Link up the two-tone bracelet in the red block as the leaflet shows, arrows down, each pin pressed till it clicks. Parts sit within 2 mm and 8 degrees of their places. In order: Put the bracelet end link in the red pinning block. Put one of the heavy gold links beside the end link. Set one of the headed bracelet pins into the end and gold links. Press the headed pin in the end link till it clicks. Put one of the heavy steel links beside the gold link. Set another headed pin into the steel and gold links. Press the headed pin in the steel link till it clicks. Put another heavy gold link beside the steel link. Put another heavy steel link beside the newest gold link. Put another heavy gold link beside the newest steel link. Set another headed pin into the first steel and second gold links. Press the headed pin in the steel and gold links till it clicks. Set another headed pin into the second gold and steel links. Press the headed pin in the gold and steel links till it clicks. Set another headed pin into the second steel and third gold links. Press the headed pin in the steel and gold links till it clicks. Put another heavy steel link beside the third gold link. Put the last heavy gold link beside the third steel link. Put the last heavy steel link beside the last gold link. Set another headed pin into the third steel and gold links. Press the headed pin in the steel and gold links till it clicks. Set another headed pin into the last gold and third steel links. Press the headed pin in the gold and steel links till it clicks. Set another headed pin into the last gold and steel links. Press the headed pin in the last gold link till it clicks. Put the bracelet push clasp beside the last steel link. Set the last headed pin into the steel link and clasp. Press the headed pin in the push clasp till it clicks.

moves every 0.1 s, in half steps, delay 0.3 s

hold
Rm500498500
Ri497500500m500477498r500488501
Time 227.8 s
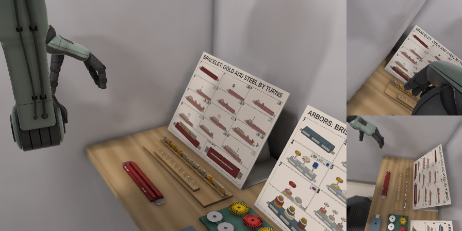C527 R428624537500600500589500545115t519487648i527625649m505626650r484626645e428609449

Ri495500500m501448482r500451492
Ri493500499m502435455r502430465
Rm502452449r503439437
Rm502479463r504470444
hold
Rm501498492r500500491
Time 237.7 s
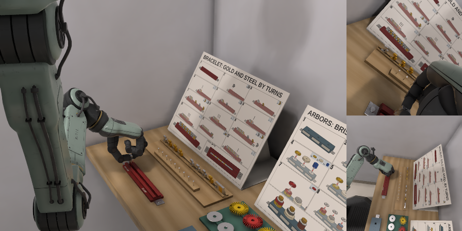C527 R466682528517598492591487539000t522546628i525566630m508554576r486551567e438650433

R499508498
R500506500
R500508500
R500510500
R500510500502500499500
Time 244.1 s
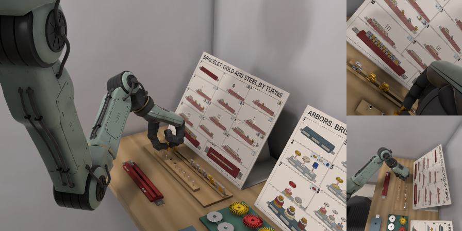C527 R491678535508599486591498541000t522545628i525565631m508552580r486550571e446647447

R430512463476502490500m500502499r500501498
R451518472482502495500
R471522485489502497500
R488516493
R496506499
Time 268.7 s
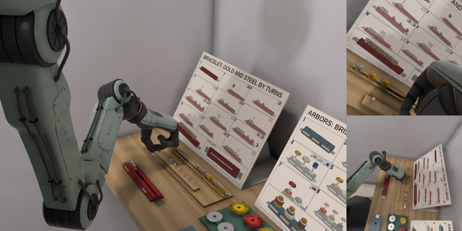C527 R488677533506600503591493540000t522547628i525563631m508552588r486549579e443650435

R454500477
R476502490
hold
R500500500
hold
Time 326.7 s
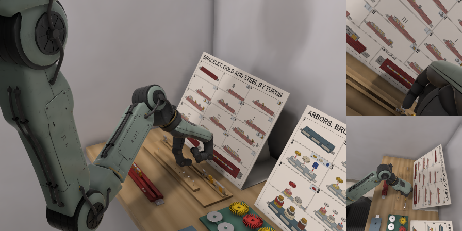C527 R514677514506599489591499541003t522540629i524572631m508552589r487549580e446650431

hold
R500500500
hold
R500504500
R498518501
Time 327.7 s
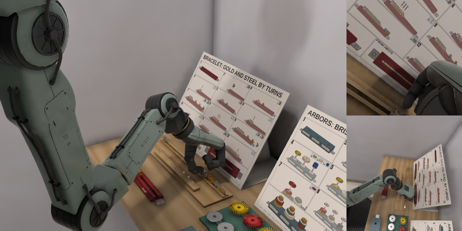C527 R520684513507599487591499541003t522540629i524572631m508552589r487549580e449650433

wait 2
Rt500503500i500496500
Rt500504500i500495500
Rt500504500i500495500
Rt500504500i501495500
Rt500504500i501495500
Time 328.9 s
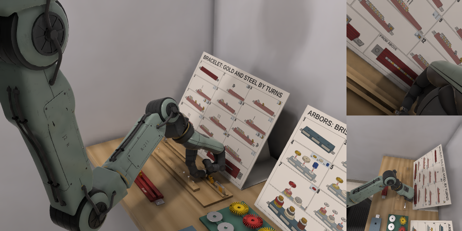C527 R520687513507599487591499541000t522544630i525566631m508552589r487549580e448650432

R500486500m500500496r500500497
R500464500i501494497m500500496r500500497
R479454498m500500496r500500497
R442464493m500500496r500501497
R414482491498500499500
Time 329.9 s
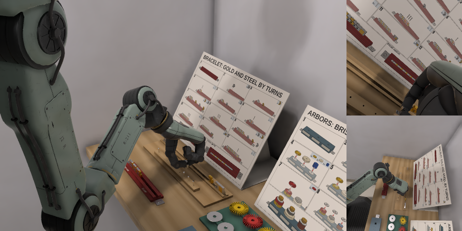C527 R504678512508599486591498541000t522545628i525565630m508552579r487550571e444651428

R422516497479502493500
R447522496484502496500
R472520497
R491510498496500501500
hold
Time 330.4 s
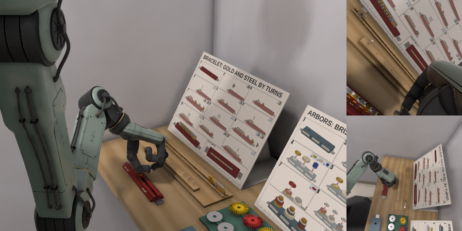C527 R480681509516594469592497540000t522545628i525565630m508553577r487551568e440651429

R500500500
hold
R500504500
R499508502502500501500
R499510502
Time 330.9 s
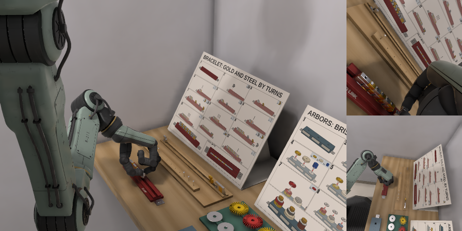C527 R476683509516592465592499539000t522545628i525565630m508553577r487551568e439651430

R502506501501500498500
R502504501507498496500
R499506498517498493500
R496506495524498496500
R498506494525498501500
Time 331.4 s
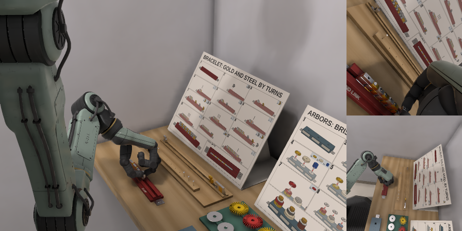C527 R476685509517593467592497539000t522545628i525565630m508553577r487551568e439651430

R500506494524498504500
R500506494524500504500
R498504499518500505500
R495502505509500502500
R494500510
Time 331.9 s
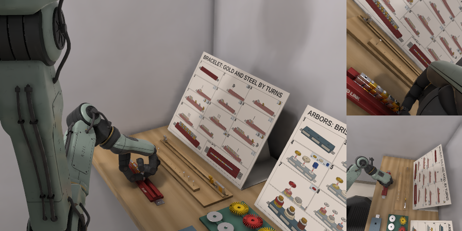C527 R476687509518597487591488539000t522545628i525565630m508553577r487551568e439652418

R493500510
R496500507
hold
hold
R499500502t501503499i501497498
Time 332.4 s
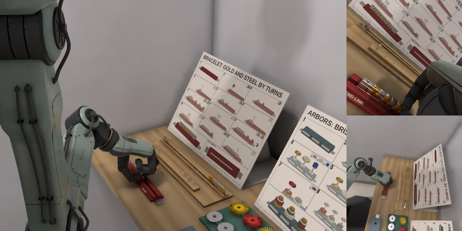C527 R475687511517598493591487538000t522545628i525566630m508553577r487551568e439652415

Rt499500500i500499500
Rt500499500i500501500
Rt500499500
Rt501499500i500501500
Rt501498500i500501500
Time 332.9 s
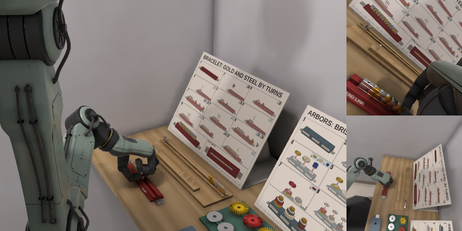C527 R475687511517598493591487538000t521545628i525566630m508553577r487551568e439652415

Rt500496500i499504500
hold
Rt500499500i499504500m500499504r500499503
Ri500502500m500500507r500499506
R502484499m500498509r500498509
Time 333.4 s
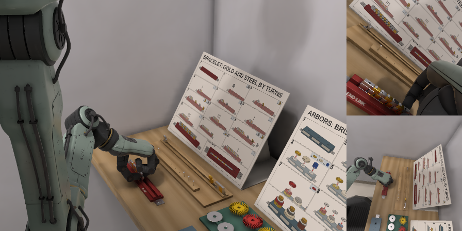C527 R475687511517598493591487538001t522541628i524569631m508553577r487551568e439652415

R508456498m500500507r500499507
R532450497499500502500m500500506r500499506
R571470493497498505500
R599486491495498505500
R607492489495500505500
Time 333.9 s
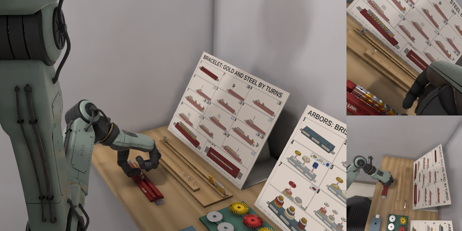C527 R476681511517598493591487538002t522541628i524572631m508552586r487549577e439652416

R607496489495500505500
R605496490497498503500
R605494490497498503500
R603496490497500503500
R585504491497500503500
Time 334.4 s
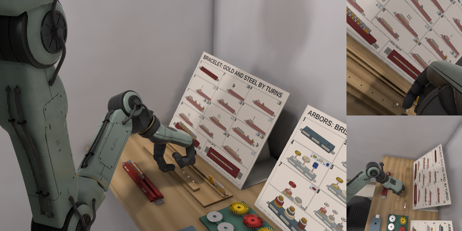C527 R503678508510599489592495540002t522541628i524572631m508552589r487548579e441652422

R557516495
R531516498
R510508499499500498500
hold
hold
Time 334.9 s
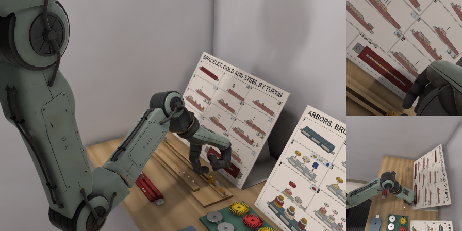C527 R524679506506599487591499541002t522541628i524572631m508552589r487548579e448651430

R500518500
R498532501
R498532501
R500524500
R500514500
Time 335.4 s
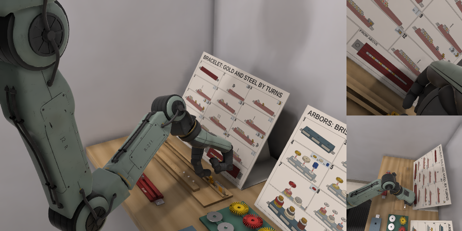C527 R525683506507599486591499541002t522541628i524572631m508552589r487548579e448651430

hold
R500500500
hold
Rt500501501i500498500
Rt500504501i500495500
hold
Rt500505500i500495500
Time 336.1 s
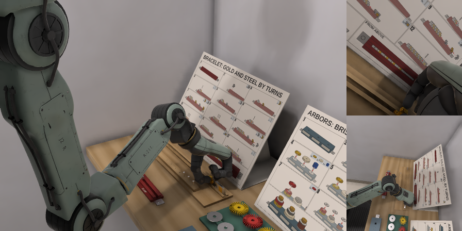C527 R525687506507599487591499541002t522541628i524572631m508552589r487548579e447651428

Rt500504500i500495500
Rt500500499i500499499
Rt501502498i501497498m500500499r500500499
Rt501505496i501495496m500500496r500500496
R500496500t501507496i501494496
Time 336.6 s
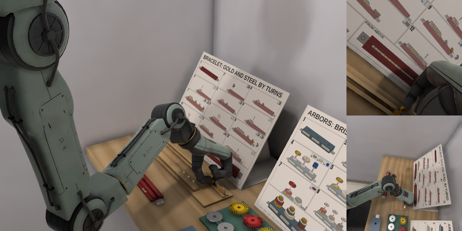C527 R525687506507599487591499541000t522545630i524567632m508552589r487548579e447651428

R500474500t501507497i501494497m500500496r500500496
R492452500m500500496r500500497
R456458500m500500496r500500497
R419476502m500500496r500501497
R401490501498500499500m500500496r500501497
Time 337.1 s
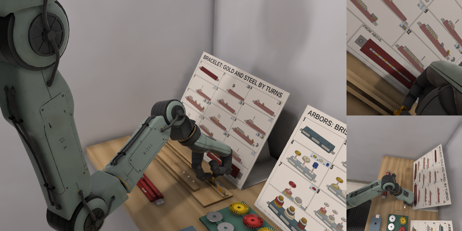C527 R524683506507599487591499541000t522545628i525566630m508553585r487548575e447651429

R398498499494500500500
R399506501487502497500m500500497r500501497
R399512503479502493500
R402514504477502492500m500501498r500501498
R405514503477502492500
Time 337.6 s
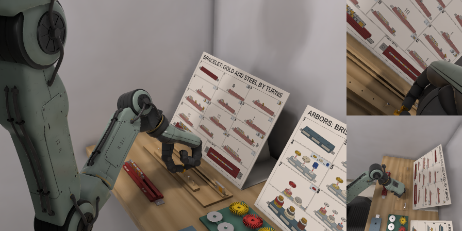C527 R502678506509598484591498541000t522546628i525566630m509553579r487549571e442651424

R428518503482502495500i501493497m500501499r500502499
R455522502487502497500
R477516500
hold
hold
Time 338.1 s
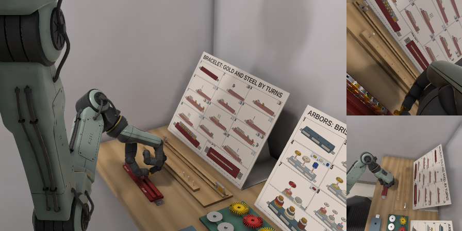C527 R479682506517593467592498539000t522546628i525566630m509554576r487551568e440651427

hold
R500506500
R499512502502500499500
R501510502
R502504501503498497500
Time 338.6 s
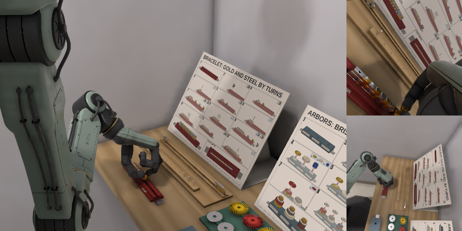C527 R477683506516592465592499539000t522545628i525566631m509554576r487552568e439651428

R502506499513496494500
R499508496521496494500
R498506494524498497500
R498504494523500502500
R499506496524500506500
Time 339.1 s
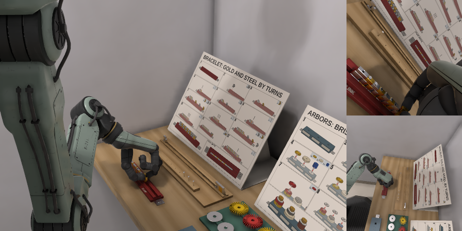C527 R477686507519594472591493540000t522545628i525566631m509554576r487552568e439651425

R499506496522500506500
R498502501513500503500
R496502507
R494502510
R494500510
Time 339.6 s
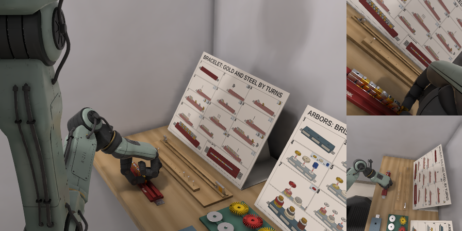C527 R477687507517598491591487538000t522545628i525566631m509554576r487552568e439652412

hold
R499500502
hold
hold
Rt501503499i501497498
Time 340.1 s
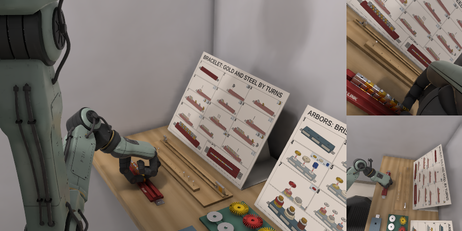C527 R476687508517598493591487538000t522545628i525566631m509554576r487552568e439652413

Rt501500500i500499500
Rt500499500i500501500
Rt500499500
Rt500499500i500501500
Rt500499500i500501500
Rt500495500i499504500
hold
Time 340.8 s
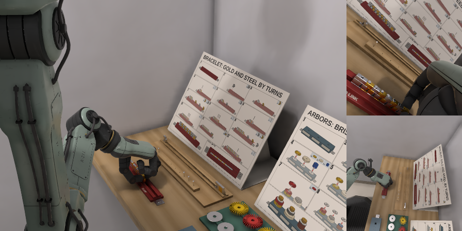C527 R476687509517598493591487538000t521544629i525567631m509554576r487552568e439652413

Rt500497500i499504500m500499503r500499503
Rt501500500m500499508r500498506
R501486502m500498509r500499506
R501460504m499499508r500499506
R507452525501500502500m499500506r500499506
R515468562497498505500m500500503r500498505
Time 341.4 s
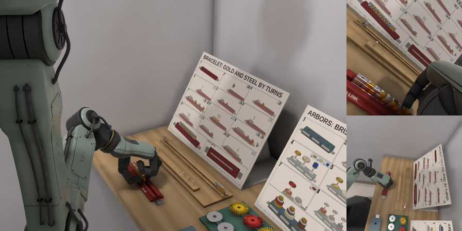C527 R476687509517598493591487538004t521540629i524572631m509553579r487551570e439652413

R523486591i500500499m500501502
R526492601497500503500m500501501
R525494599497500505500r500500501
R525494597497498505500m500500501
R526494594497498505500
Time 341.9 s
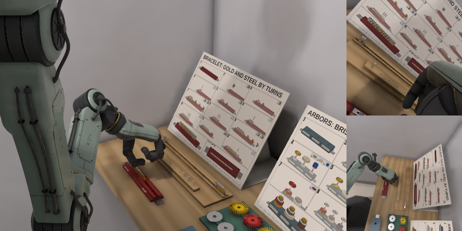C527 R479679521515599492591489539003t522540629i524573631m508552588r487549579e440651428

R525496597499498504500
R525496597499498504500
R523496591499500504500
R519502576499500504500
R512516551
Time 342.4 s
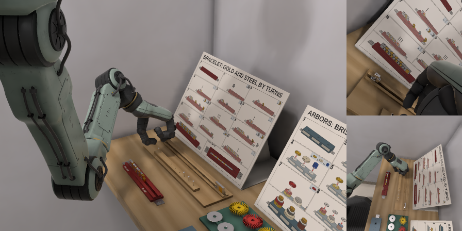C527 R486678547510599488591495540003t522540629i524573630m508552589r487549580e444644456

R507518525
R502510508
hold
hold
hold
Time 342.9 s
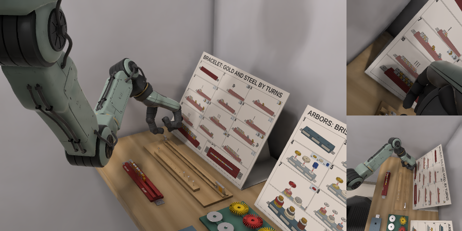C527 R491680564507599486591499541003t522540629i524573630m508552589r487549580e448635472

R500516500
R502532499
R502534499
R500526500
R499514498
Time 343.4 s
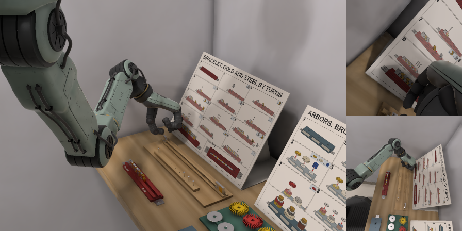C527 R491681565507599487591499541003t522540629i524573630m508552589r487549580e448636472

R499504498
hold
hold
Rt500503500i500497500
Rt500505500i501495500
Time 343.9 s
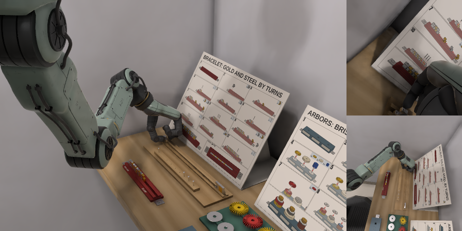C527 R491687565507599487591499541003t522540629i524573630m508552589r487549580e447636471

hold
Rt500504500i501495500
Rt500503500i500495500
Rt500499499i500499499
Rt500502498i500498498m500500498r500500498
Rt501505496i501496496m500500496r500500496
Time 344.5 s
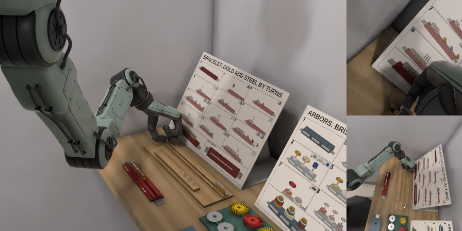C527 R491687565507599487591499541000t522545629i525568631m508552589r487549580e447636471

R500486500t501507496i501495497
R500462500t501507497i501494498m500500496r500500496
R502454477m500500496r500500497
R501466437m500500496r500500497
R503484408i501494497m500500496r500501497
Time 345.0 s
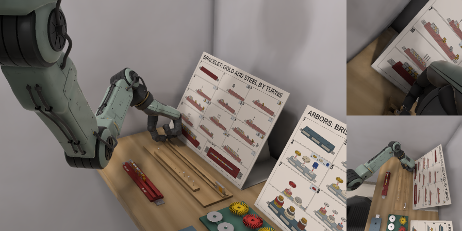C527 R491686565507599487591499541000t522545628i525566629m508552586r487549576e447636471

R503494399m500500496r500501497
R503498398
R505500397m500500497r500501497
R497500399494500500500
R485502400488502495500m500501498r500501497
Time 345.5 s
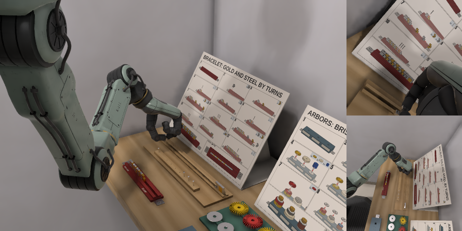C527 R491678548507599488591498541000t522546628i525566630m508553580r487550572e446644457

R473502404481502493500
R466504408477502492500
R463506411476502490500
R462508415476502490500
R467516441481502493500
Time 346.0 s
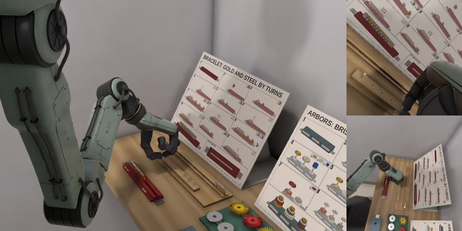C527 R488678520510598481591498540000t522546628i525566630m508553577r487551568e442650435

R476528482
R486530508
hold
hold
hold
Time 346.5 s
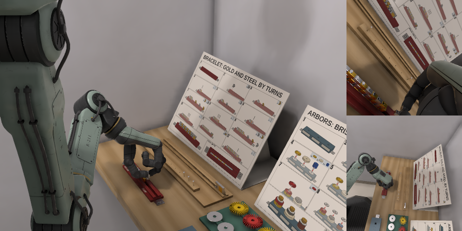C527 R479681503517593466592498540000t522546628i525566630m508554576r487551567e439651424

hold
hold
R501506502
R499512502
R501510502502500499500
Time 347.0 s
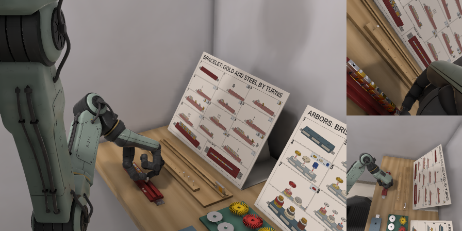C527 R479683504516592466592498539000t522546628i525566630m508554576r487551567e439651425

R502504501505500496500
R502504499513498494500
R499506496521496494500
R498506494525498499500
R500506494524500504500
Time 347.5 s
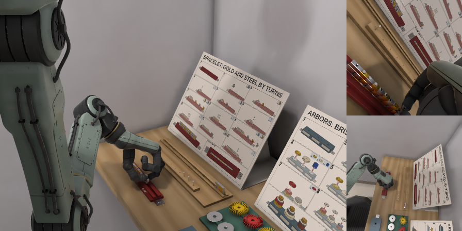C527 R479685504517593467592497539000t522546628i525566630m508554576r487551567e439651424

R500506494522500506500
R499506496522500504500
R496504501515500502500
R496502507
R494500510
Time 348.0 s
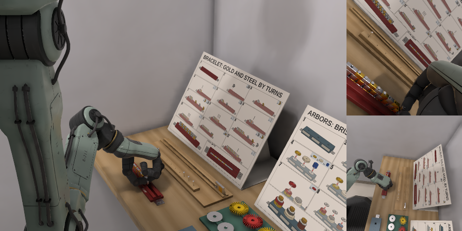C527 R479687504518598487591489539000t522545628i525566630m508554576r487551567e439652412

R494500510
R496500507
hold
hold
R499500502
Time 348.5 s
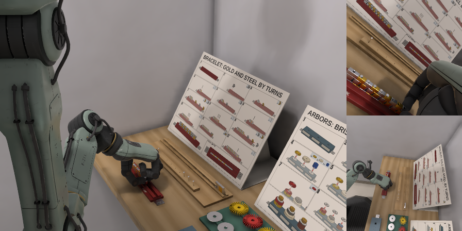C527 R478687506517598493591487538000t522546628i525566630m508554576r487551567e439651410

Rt501503499i501497498
Rt501500500i500499500
Rt500499500i500501500
Rt500499500
Rt500499500i500501500
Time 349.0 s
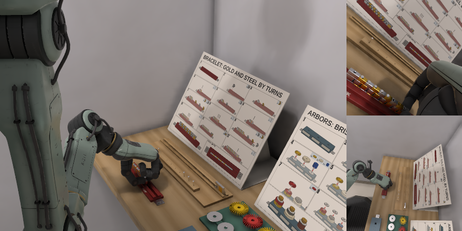C527 R477687506517598494592487538000t521546628i525566630m508554576r487551567e439651410

Rt500499500i500501500
Rt500496500i499504500
hold
Rt500498500m500499503r500499503
Rt501500500m500500507r500499506
R500488500t501500500i500501500m500498509r500497508
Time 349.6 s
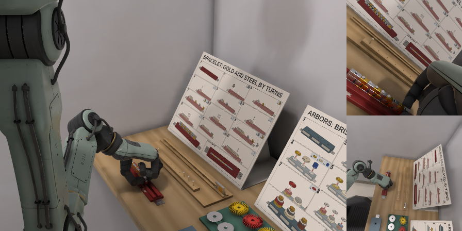C527 R477687506517598494591487538000t521543628i524569631m508554576r487551567e439651410

R500466500m500499508r500498508
R518454503501500502500m500500506r500499506
R550458509504498505500m500500503
R575468515507498509500m500501502
R583478516508498508500r500500501
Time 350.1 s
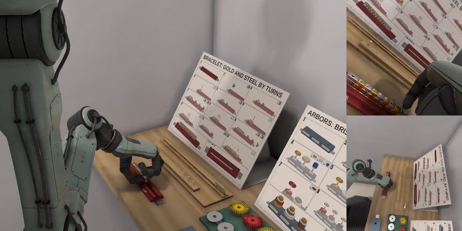C527 R477684506517598494591487538002t522541628i524572631m508552585r487548576e439652411

R583484514508498508500
R578486513508498506500m500500501
R563494511505498505500
R542510509505498503500
R522516504
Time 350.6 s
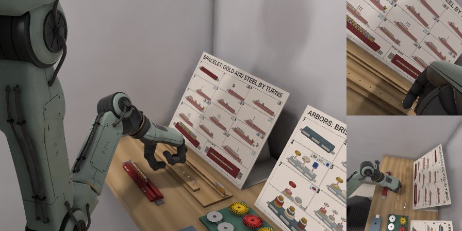C527 R495676510509600499591492540003t522541628i524572631m508552589r487548579e439652418

hold
hold
hold
hold
R498518501
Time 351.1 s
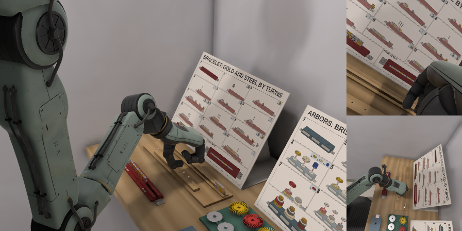C527 R506677512506600503591493541003t522541628i524572631m508552590r487548579e441652421

R496534501
R496534501
R498526501
R500514500
hold
